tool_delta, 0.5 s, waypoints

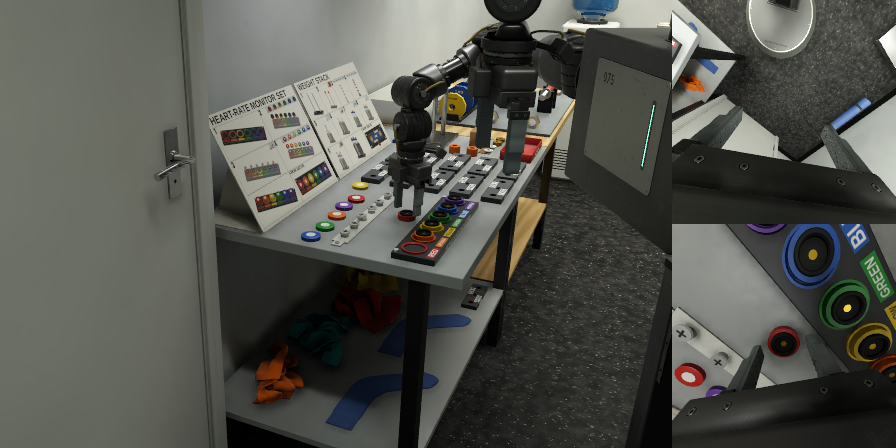R 188 624 1601, 0 100 0, 59 0 -81, 60. L 225 271 911, 0 100 0, 11 0 -99, 110. Base. Camera 656, 1 39 92, 100 -2 0

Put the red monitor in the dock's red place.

R500500512500500500500 L500500500 B500500500
